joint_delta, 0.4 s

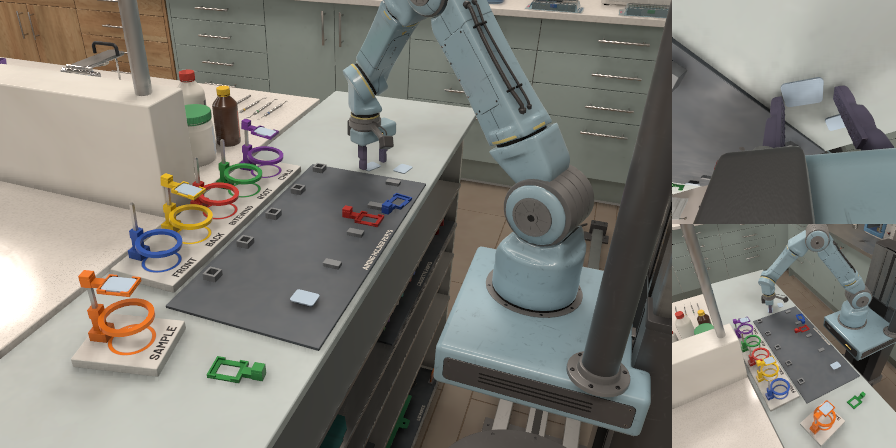R joints 19 32 -14 111 0 45 -24, 472 -230 917, 0 1 -100, -46 -89 0, 49. Torso joints 504. Camera 20 972 1529, 34 -79 -51, -92 -39 -2

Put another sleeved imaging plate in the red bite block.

R553484561504447505322490
